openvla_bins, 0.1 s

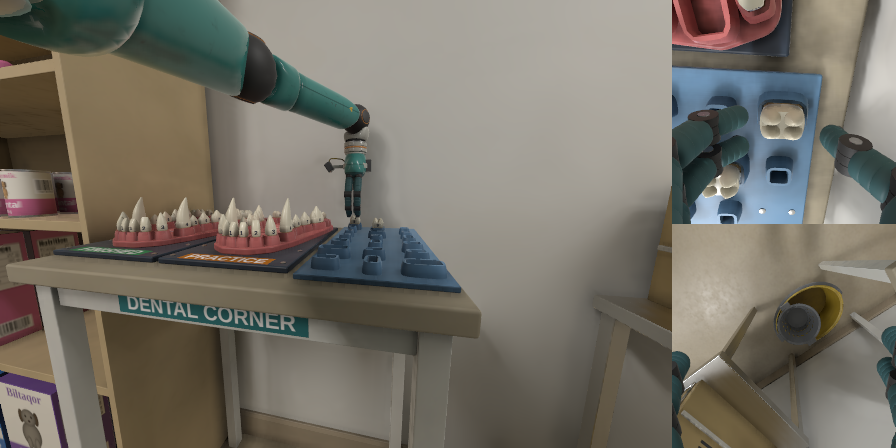R 293 -120 76, 0 99 14, -70 -10 71, 126, tips 0 -75 146, 12 74 147, -12 74 147. L 52 -39 615, 0 99 14, 20 -14 97, 48, tips 0 34 146, 12 -32 147, -12 -32 147. Base. Head 46 8. Camera 88, 0 -99 -14

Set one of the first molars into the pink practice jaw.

128 128 128 128 128 128 255 128 128 128 128 128 128 128 128 128 128 132 129 128 128 128 78 128 128 128 128 128 128 128 128 128 128 128 128 128 128
